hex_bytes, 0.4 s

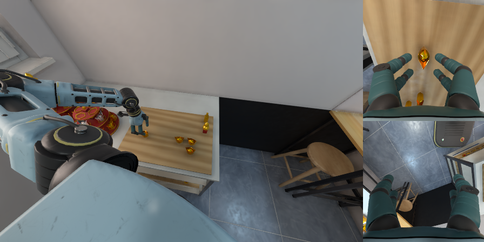R 444 334 -90, 0 100 1, -81 0 59, 112, tips 19 -66 131, 19 66 131, -19 66 131, -19 -66 131. L -218 554 378, 0 100 0, 12 0 99, 44, tips 19 30 131, 19 -30 131, -19 -30 131, -19 30 131. Base. Head 36 52. Camera 1396, 0 79 62, 100 0 0

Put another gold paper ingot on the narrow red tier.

800800800800800800000800800800800800800800800800800800800803802855800800800A908007B380080084D7F68008487FD8007B97FE800800800800800
